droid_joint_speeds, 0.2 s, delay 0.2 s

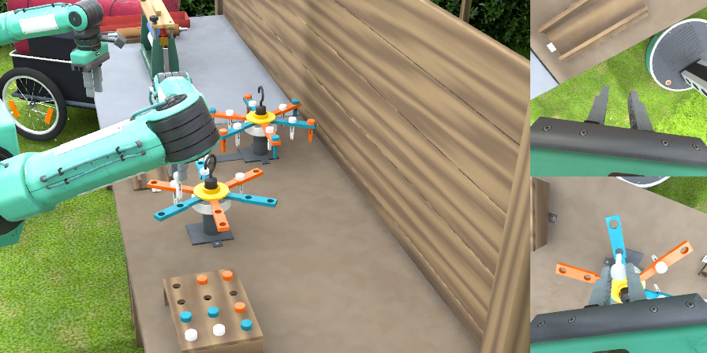R joints 120 34 -111 115 -70 77 59, 492 -112 210, 1 1 -100, -27 96 0, 21. L joints 101 72 -80 124 105 -105 5, 438 343 256, 1 -1 -100, -77 -64 0, 28. Torso joints 591. Base. Camera -44 -1518 1038, 42 77 -49, 88 -47 1

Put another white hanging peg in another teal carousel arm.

[-0.08, -0.02, -0.04, 0.02, -0.09, -0.07, 0.04, 1.00, 0.00, 0.00, 0.00, 0.00, 0.00, 0.00, 0.00, 0.75, 0.000, 0.000, 0.000, 0.00]
